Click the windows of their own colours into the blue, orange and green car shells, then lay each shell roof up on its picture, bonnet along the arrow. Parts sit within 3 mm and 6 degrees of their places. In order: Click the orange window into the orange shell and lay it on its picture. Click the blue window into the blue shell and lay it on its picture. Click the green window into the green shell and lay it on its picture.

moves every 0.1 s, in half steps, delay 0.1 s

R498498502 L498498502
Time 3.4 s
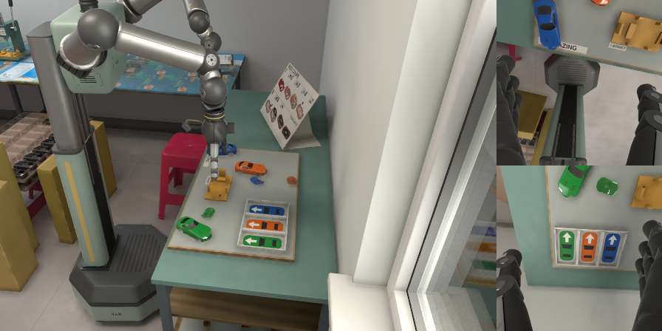C534 R479672517500600500498500600126t500425645i523574647m500574647r477574647e409571508 L469670623500600499501499400126t500576645i523426647m500426647r477426647e438564685

B502497496
B506489485
B511479470
B517468455
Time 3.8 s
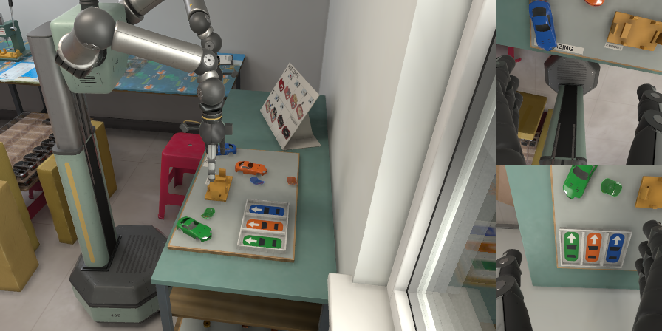C534 R477671511500600500501500600126t500425645i523574647m500574647r477574647e408571505 L470670618500600499498499400126t500576645i523426647m500426647r477426647e440564681

B521459444
B523453436
B524450431
B525449428
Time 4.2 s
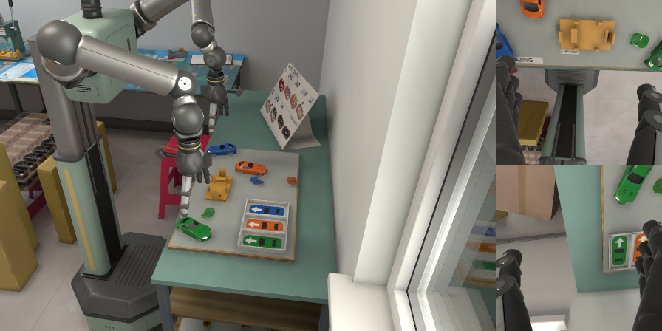C534 R463673470499600500519500598126t500425645i523574647m500574647r477574647e395571480 L476671576500600500481499402126t500576645i523426647m500426647r477426647e455564648

B524451431
B522456438
R498492512 B520461445
B515471458
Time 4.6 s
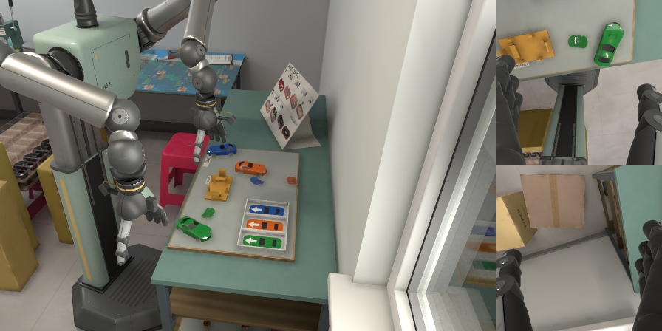C534 R437672428500600501538499592126t500425645i523574647m500574647r477574647e371571451 L471670529500600500461500408126t500576645i523426647m500426647r477426647e466564604

B510480470
B505490485
hold
hold
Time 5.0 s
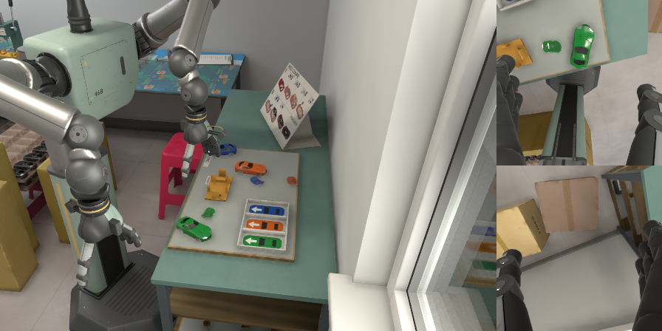C534 R425672415500600501545499589126t500425645i523574647m500574647r477574647e359570441 L467670513500600500454500411126t500576645i523426647m500426647r477426647e468564584

hold
hold
hold
hold
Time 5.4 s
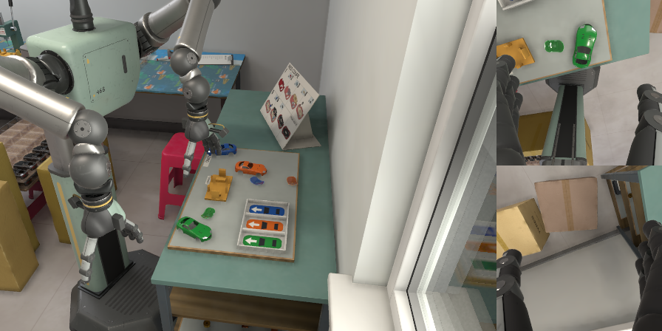C534 R426672416500600500545500589126t500425645i523574647m500574647r477574647e360571441 L467670515500600499454499411126t500576645i523426647m500426647r477426647e468564584

hold
hold
hold
hold
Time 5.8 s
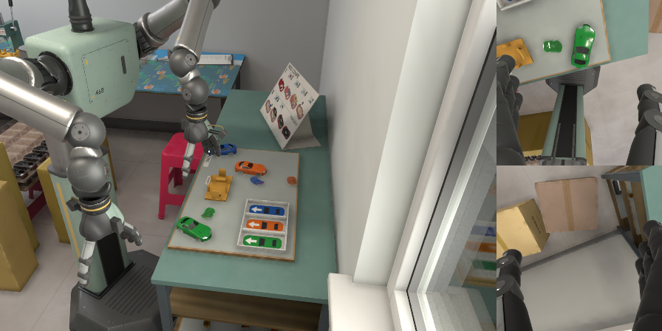C534 R426672416500600501545499589126t500425645i523574647m500574647r477574647e360571441 L467670514500600500454500411126t500576645i523426647m500426647r477426647e468564583

R498504502e508508500 L498506502e498510494
R498520500e508522500 L498520500e498524494
R498536500e506538500 L498534502e500538496
R498544502e506546498 L500544502e502546496
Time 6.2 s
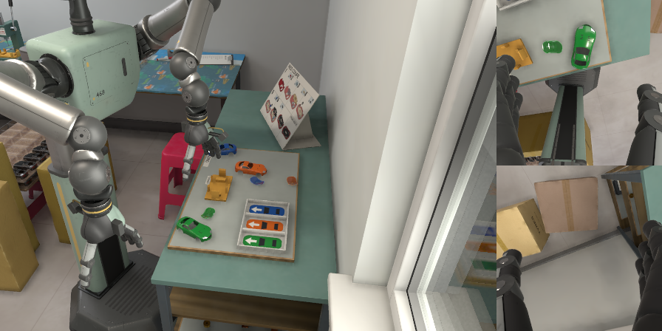C534 R426675416500600501545499589126t500425645i523574647m500574647r477574647e360573441 L467674514500600500454500411126t500576645i523426647m500426647r477426647e468566583

R500548504e508548498 L500550504e502550494
R500546506e508546498 L500548504e502550494
R498538504e506542500 L498540504e500544496
R498536504e506542500 L498538504e498542496
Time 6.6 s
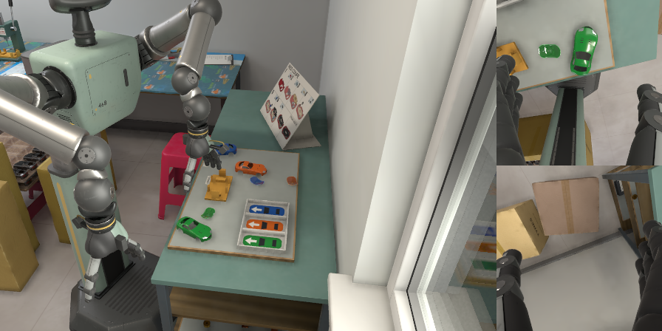C534 R426686416500600500545500589126t500425645i523574647m500574647r477574647e360582440 L467684514500600500454500411126t500576645i523426647m500426647r477426647e468576583

R498532504e506540502 L498532504e498540498
R498516504e504528502 L500518502e496530500
hold
hold
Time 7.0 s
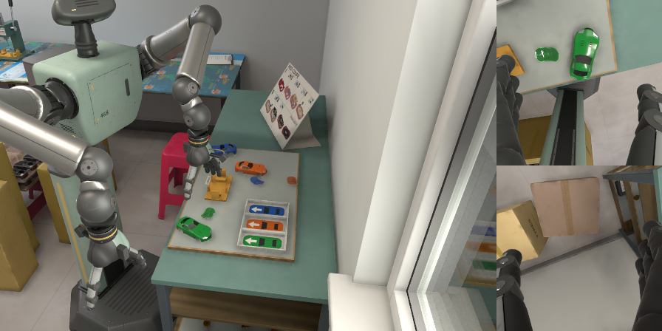C534 R426692416500600501545499589126t500425645i523574647m500574647r477574647e360590441 L467690514500600500454500411126t500576645i523426647m500426647r477426647e468584583

R500498502 L498498504
hold
hold
hold
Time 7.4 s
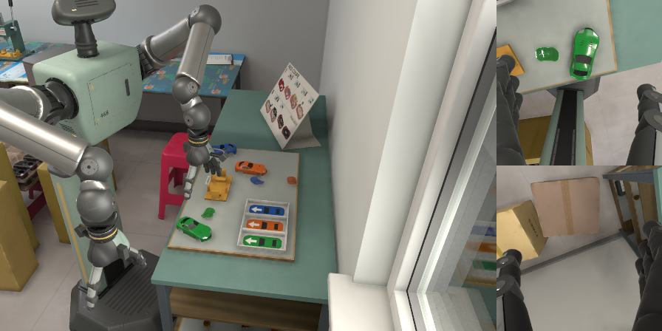C534 R426692416500600501545500589126t500425645i523574647m500574647r477574647e360590441 L467690514500600499454500411126t500576645i523426647m500426647r477426647e468584583

R496498502
R492496500
R486492496 L498498504
R482490489498502498500
R478490487
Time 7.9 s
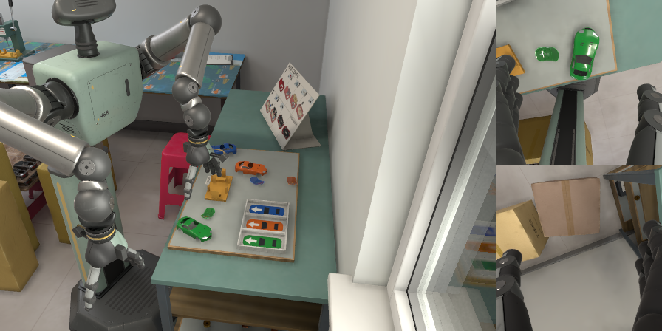C534 R424691415500600501545500589126t500425645i523574647m500574647r477574647e359590441 L467690514500600500454500411126t500576645i523426647m500426647r477426647e468584583

R474490485498500500500
R470488483496500500500e484492504
R465488481496502498500e478492503
R461488481e472496501
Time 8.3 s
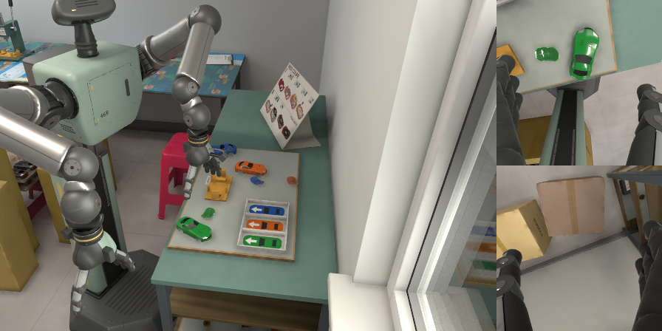C534 R419690411501600499546501589126t500425645i523574647m500574647r477574647e353590441 L467690514500600500454500411126t500576645i523426647m500426647r477426647e468584583

R457490481e470500501
R455490481498502498500e466502501
R452492483498502498500e462502503
R450496485500500498500e460504503
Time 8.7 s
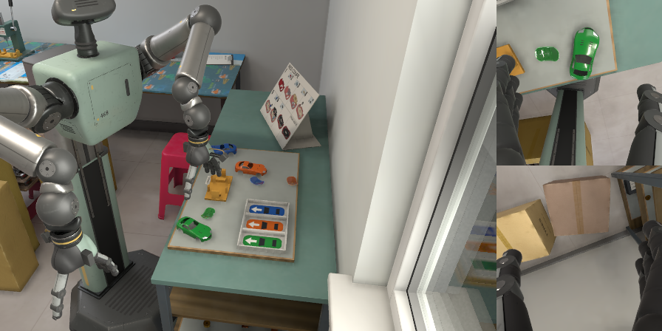C534 R410688406503600497547501588126t500425645i523574647m500574647r477574647e345589441 L467690514500600500454500411126t500576645i523426647m500426647r477426647e468584583

R448500489500500496500e458510501
R448502493500500496500e456514501
R448508497502498496500e458516501
R452512501504496496500
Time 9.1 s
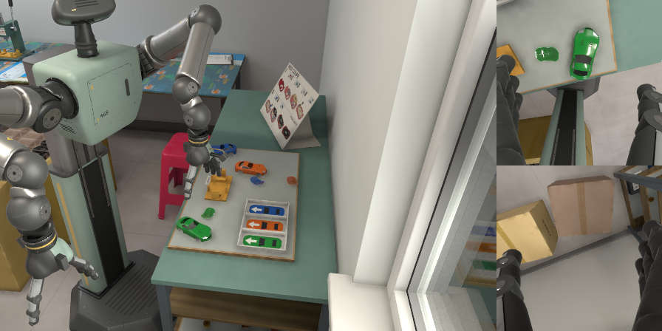C534 R399688402506600498547499588126t500425645i523574647m500574647r477574647e334592442 L467690514500600499454500411126t500576645i523426647m500426647r477426647e468584583

R456518505504496496500
R460522511504494494500
R464526517506492494500e462536499
R469532521508492494500e466542497
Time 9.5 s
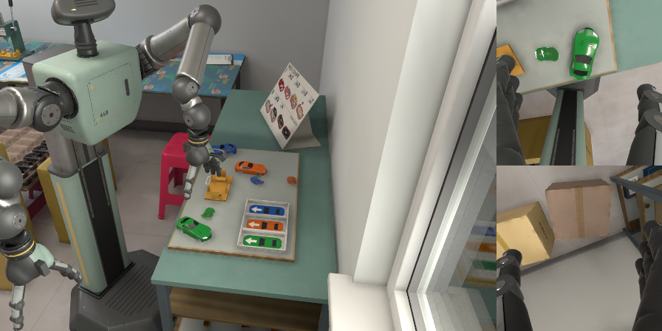C534 R390692403510599501543494590126t500425645i523574647m500574647r477574647e323597443 L467690514500600499454500411126t500576645i523426647m500426647r477426647e468584583

R477536527508490494500e470542497
R487538534508486492500e474546495
R497538538508484492500e478552493
R505540542508482490500e484554494
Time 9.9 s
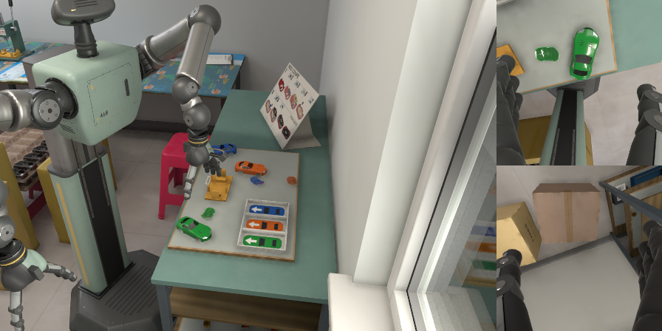C534 R385700408515598509535486593126t500425645i523574647m500574647r477574647e315606443 L467690514500600499454500411126t500576645i523426647m500426647r477426647e468584583

R513540548508480490500e486556494
R521538553508476490500e496558490
R529534553508474490500e502554488
R536532557506472490500e512558486
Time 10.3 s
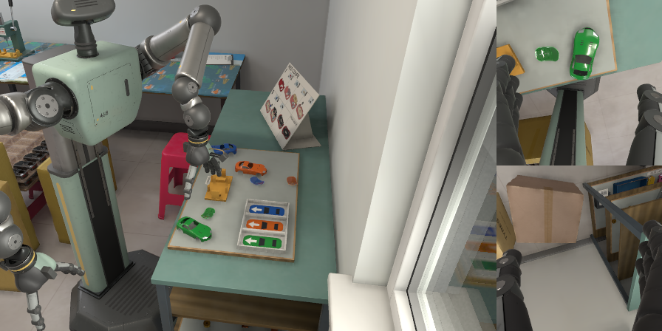C534 R388709418520596518519478596126t500425645i523574647m500574647r477574647e312617441 L467690514500600499454500411126t500576645i523426647m500426647r477426647e468584583

R542530559506470490500e518556485
R546522557504468488500e524544485
R546520561504466490500e528542487
R548512559502466490500e534542485
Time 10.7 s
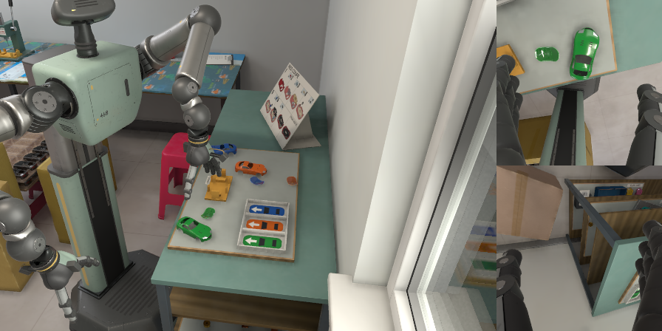C534 R397716430522593528494473596126t500425645i523574647m500574647r477574647e315628439 L467690514500600500454500411126t500576645i523426647m500426647r477426647e468584583

R548510559500464490500e536538485
R550504557498462488500e542526485 Le498500494
R548500557496462490500e544518485
R548498559494458490500e555514482
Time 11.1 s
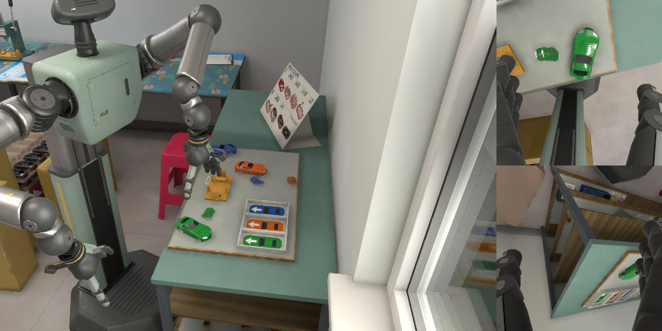C534 R408719443521592534467474591126t500425645i523574647m500574647r477574647e323635436 L467690514500600499454500411126t500576645i523426647m500426647r477426647e468583583

R545496553494458492500e558506484
R539494549494458494500e560502486
R533492545492460494500e556494488
R529490539490462494500e554488490
